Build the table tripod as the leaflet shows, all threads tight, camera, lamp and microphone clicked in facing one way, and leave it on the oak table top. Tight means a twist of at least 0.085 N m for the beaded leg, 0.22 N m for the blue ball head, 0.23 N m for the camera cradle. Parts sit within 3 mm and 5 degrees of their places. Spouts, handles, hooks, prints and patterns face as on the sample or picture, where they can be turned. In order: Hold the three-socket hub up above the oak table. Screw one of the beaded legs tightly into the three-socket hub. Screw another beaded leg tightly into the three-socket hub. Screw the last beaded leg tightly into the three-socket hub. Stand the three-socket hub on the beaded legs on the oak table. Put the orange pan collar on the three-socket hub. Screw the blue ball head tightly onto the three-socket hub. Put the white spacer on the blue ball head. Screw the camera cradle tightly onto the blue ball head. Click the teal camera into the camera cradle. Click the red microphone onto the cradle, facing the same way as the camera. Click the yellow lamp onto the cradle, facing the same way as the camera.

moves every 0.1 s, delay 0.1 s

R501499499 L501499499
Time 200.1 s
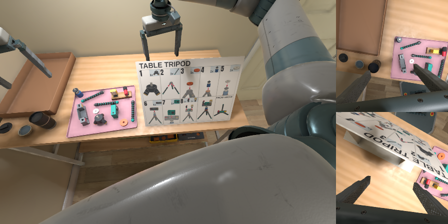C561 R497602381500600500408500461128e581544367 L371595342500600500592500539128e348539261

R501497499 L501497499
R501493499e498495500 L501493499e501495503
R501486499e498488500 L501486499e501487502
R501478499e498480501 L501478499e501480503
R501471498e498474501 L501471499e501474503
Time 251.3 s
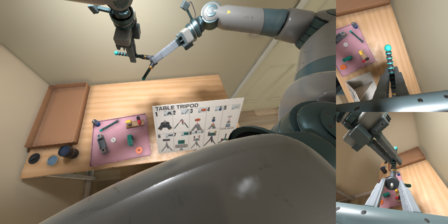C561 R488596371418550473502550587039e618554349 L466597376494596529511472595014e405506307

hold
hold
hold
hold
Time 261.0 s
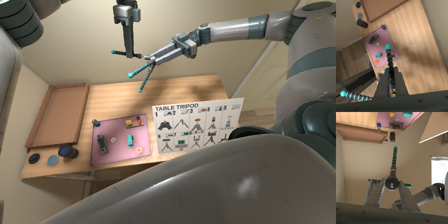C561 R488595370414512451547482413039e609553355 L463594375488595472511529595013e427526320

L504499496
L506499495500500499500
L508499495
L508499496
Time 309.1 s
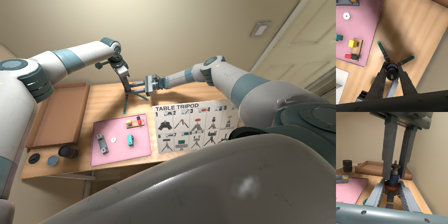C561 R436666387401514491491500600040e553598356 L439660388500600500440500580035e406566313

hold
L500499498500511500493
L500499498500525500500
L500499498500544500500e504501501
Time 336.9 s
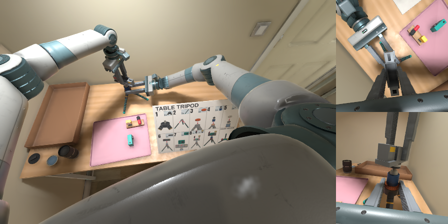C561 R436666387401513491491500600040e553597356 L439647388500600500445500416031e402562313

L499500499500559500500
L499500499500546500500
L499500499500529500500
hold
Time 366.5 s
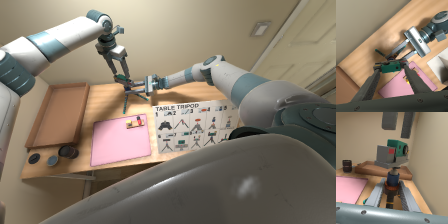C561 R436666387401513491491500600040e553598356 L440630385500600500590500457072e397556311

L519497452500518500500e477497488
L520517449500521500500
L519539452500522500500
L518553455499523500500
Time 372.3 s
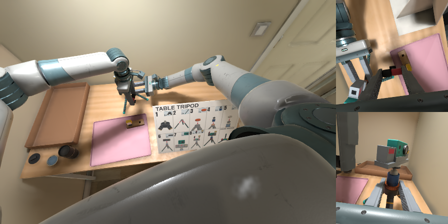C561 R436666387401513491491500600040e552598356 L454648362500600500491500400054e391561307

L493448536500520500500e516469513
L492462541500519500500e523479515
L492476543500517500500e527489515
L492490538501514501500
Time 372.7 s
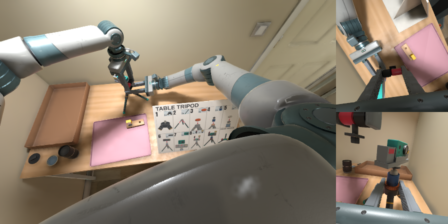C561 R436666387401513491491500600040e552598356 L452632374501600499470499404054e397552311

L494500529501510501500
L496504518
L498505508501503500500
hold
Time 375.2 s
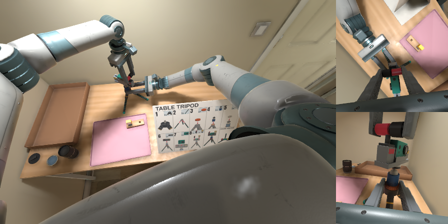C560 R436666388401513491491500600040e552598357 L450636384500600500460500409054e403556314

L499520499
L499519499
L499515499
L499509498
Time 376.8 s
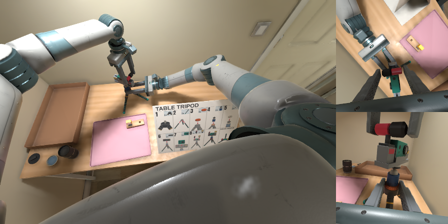C561 R436666387401513491491500600040e553597356 L450636384501600500460500408067e402556313

hold
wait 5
L499493498e503495502
L499485497
L499473493500499500500
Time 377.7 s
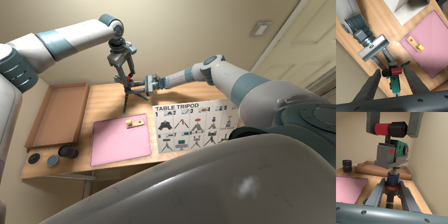C561 R436666387401513491491500600040e552598356 L450635383500600500460500408067e402555313

L498465486500497500500
L495466473500494500500
L492476461500491500500
L490498452500487500500e465496481
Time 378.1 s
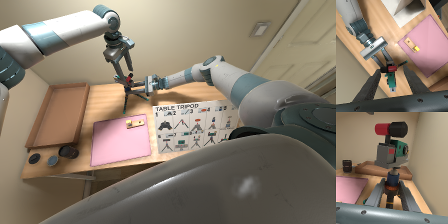C561 R436667387401513491491500600040e552598356 L449626377500600500465500406067e396549311

L490519449500485500500
L491541451500484500500
L492555455499483500500
L493563460499483500500
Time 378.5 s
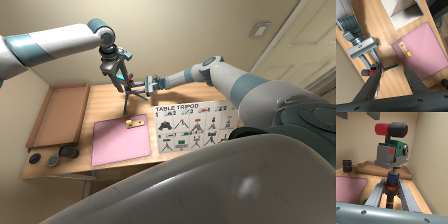C561 R436667387401514491491500600040e552598356 L446635363500600501481501402067e385554304

L494566462499483500500e486541484
L494567463500483500500e488541484
L494568463500483500500e489540483
L493567464500483499500
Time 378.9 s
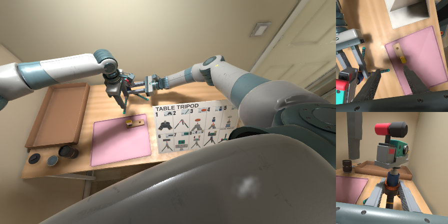C561 R436666387401514491491500600040e553598356 L444656352500600500500500400067e381566299

L494565465500484499500
L494558470500486500500
L497548476500489500500
L498534484500493500500
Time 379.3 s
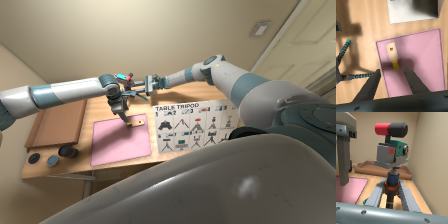C561 R436666387401514491491500600040e553597357 L442675342500600500516500401067e379578294

L499521491
hold
hold
hold
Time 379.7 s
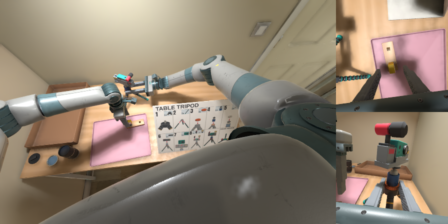C561 R436666387401514491491500600040e553597356 L442680340500600500519500402067e379581292

hold
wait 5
L500499500500500500467
hold
hold
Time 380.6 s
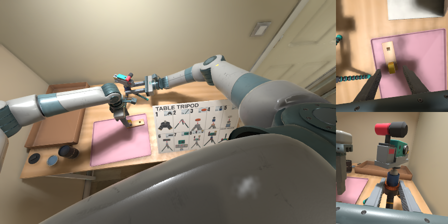C561 R436666387401514491491500600040e553597356 L442680340500600500519500402035e379582292

hold
L501502499500499500500
L501508499500496500500
L501516499500495500500
L501524499500495500500
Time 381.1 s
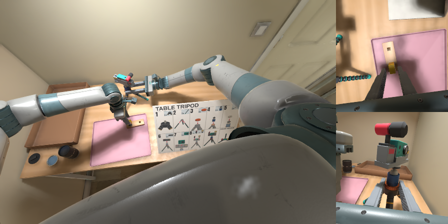C561 R436666387401514491491500600040e553597356 L442682341500600500521500402034e380583292

L501524500501496500500
L501519499
L500511499
L500505499
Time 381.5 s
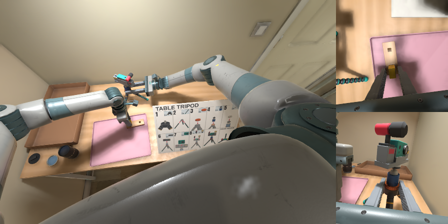C561 R436666387401514491491500600040e553597356 L442689341500600500525500403034e382587291

hold
hold
hold
hold
L500499499500500500475
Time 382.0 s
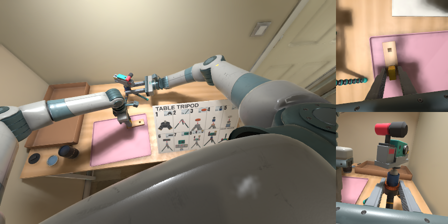C561 R436666387401514491491500600040e553598356 L442690341500600500525500403034e382588291

hold
hold
hold
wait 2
L500493499
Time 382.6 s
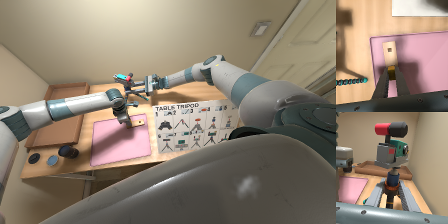C561 R436666387401514491491500600040e553597356 L442690341500600500525500403017e382588291

L500485499e498490504
L499470502500496500500
L498457506500490500500
L495447515500477500500
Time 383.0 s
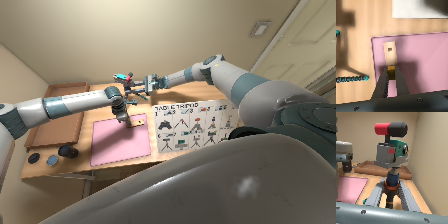C561 R436666387401514491491500600040e553597356 L442683342500600501528500404017e380583292

L492442525499464500500
L489442535499450500500e502475512
L487442543499440500500e507477515
L487444547500434500500e510477517
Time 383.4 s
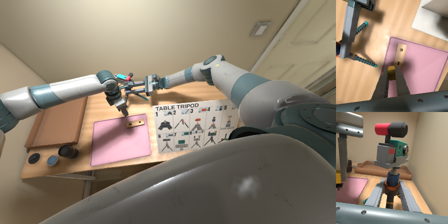C561 R436666387401514491491500600040e553598356 L439665351500600500568499427017e379576295

L486444549500431500500e513478518
L486445549500430501500e516478519
L485444549500429501500e519478520
L486445548500429500500e522476522
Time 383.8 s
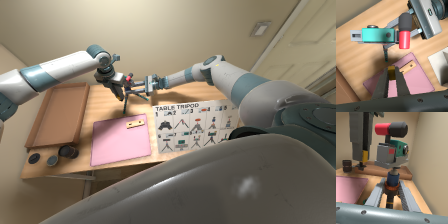C561 R436666387401514491491500600040e553598356 L435648367500600499600500494017e383569300

L486445549501430500500e525473524
L486446548501431500500
L486450547501433501500
L488463540500441501500
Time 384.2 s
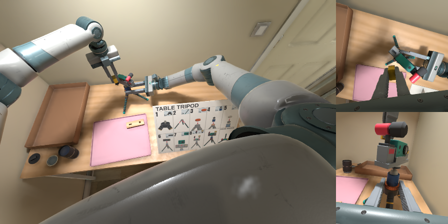C561 R436666387401513491491500600040e553598356 L431631383501600499577500564017e391560307

L491480532500452501500
L494499521501467501500
L496512511501481500500
L497515504501491500500
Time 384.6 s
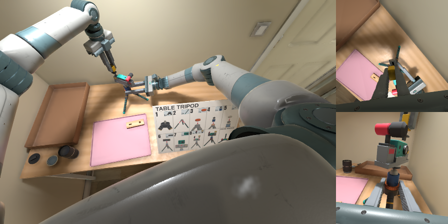C561 R436666387401513491491500600040e552598356 L428628392500600499542501591017e399558311

L498512501
hold
L500502498
hold
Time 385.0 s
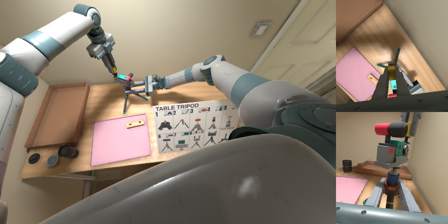C561 R436666387401513491491500600040e553597356 L428631393500600500539500592017e400560312

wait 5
L499499497
hold
hold
hold
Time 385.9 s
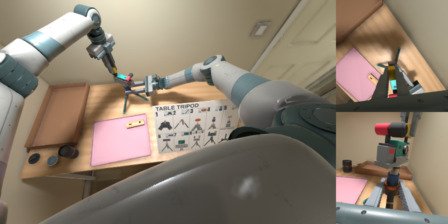C561 R436666387401513491491500600040e553598356 L428631392500600500539500592017e399560311

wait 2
L501500498
L501502499
L501504499
L501506499
L500508498
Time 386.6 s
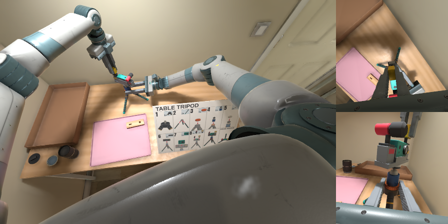C561 R436666387401513491491500600040e553598356 L428632392500600500540500592017e400561311

L500507498
L500507498
L500503498
hold
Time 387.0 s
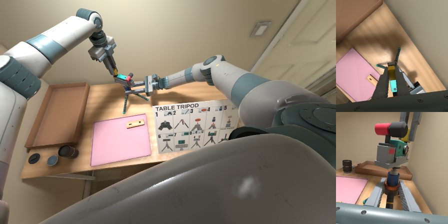C561 R436666387401513491491500600040e553598356 L428635392500600500540500592017e400562311

hold
L500503498
L500505498
L500509498
L500514498e507505503
L500517497
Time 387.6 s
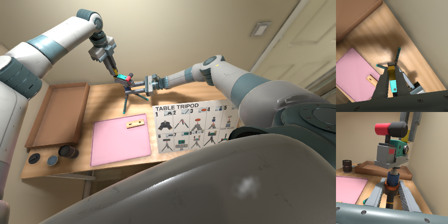C561 R436666388401513491491500600040e552598356 L428635393500600500540500592017e400563312

L500519497
hold
hold
L500514497
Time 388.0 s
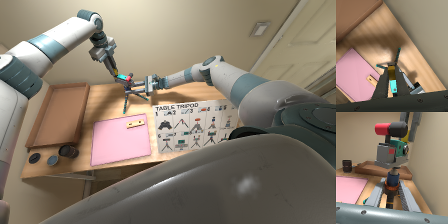C560 R436666388401513491491500600040e551598357 L428635394500600500540500592017e401562313

L500509497
L500503497
L500499497
L501497497
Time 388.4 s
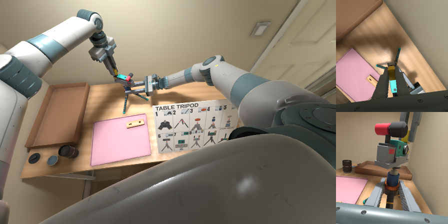C560 R436666388401513491491500600040e552598357 L428635393500600500540500592017e400562312

hold
L501496497
hold
hold
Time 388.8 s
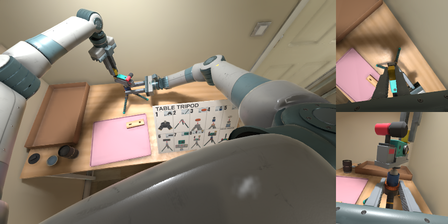C561 R436666387401513491491500600040e553598356 L428635392500600500539500592017e400562311

hold
R500499498500500499518 L500497498500500500518
hold
hold
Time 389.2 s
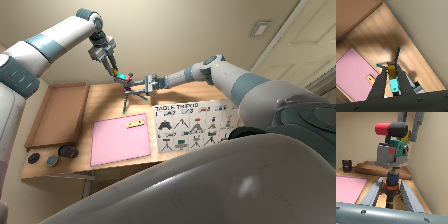C561 R436666387401514491491500600058e553597356 L428634392500600500539500592035e400561311

hold
hold
hold
L500499498
hold
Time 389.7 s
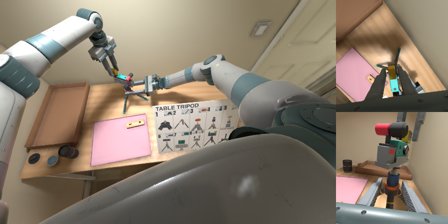C561 R436666387401514491491500600058e553597356 L428634392500600500539500592035e400561311

hold
R503498499500500500503 L500496498500500500535
R508498500 L500491498
R516497500 L500483498
R524495501 L499476496
R532494501500500500503 L497471489
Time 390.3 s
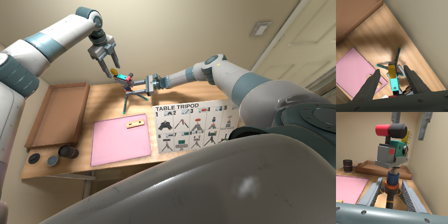C561 R439666387401514491491500600061e557596357 L428632392500600500539500592070e399559311

R538493503 L494469480
R541493502e529490503 L489471466e465487482
R542492502e528489503 L484474454
R540493502e525490502 L481479448
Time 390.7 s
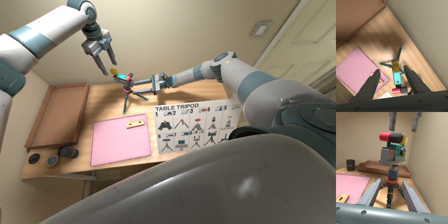C561 R451664388401514491491500600061e567593358 L426623386499600500539500592070e389555306

R535493502e522492501 L482483448
R527495501e515495500 L486488458
R519496500 L490492469499500499500
R511498500 L494496482
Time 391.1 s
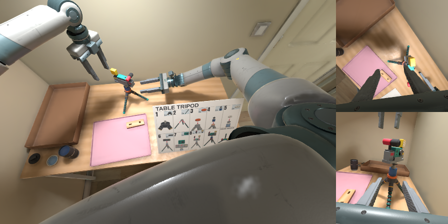C561 R462662390401514491491500600061e574590358 L421618372499600501539499592070e376554298

hold
hold
hold
hold
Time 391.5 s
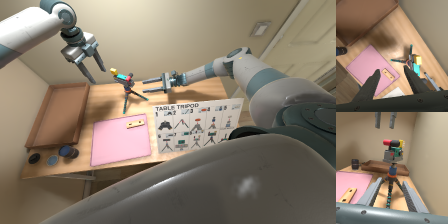C561 R463662390401514491491500600061e575590358 L420617369500600500539500592070e375554296

L500498498
hold
hold
R499499498
hold
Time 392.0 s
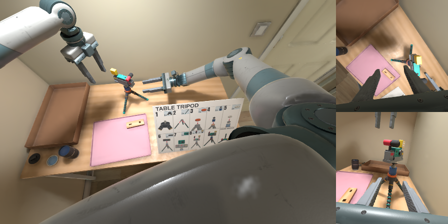C561 R463662390401514491491500600061e575590358 L420617369500600500539500592070e375554296

hold
hold
hold
hold
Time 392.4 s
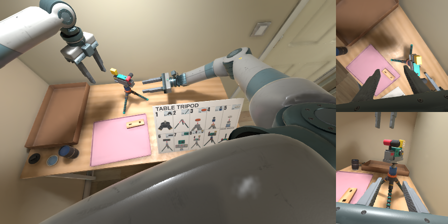C561 R463662390401514491491500600061e575590358 L420617369500600500539500592070e375554296

hold
hold
hold
hold
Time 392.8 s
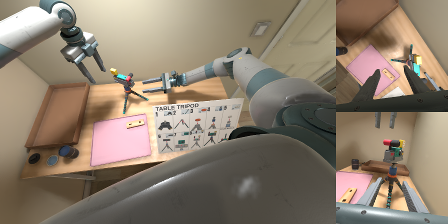C561 R463662390401514491491500600061e575590358 L420617369500600500539500592070e375554296

done
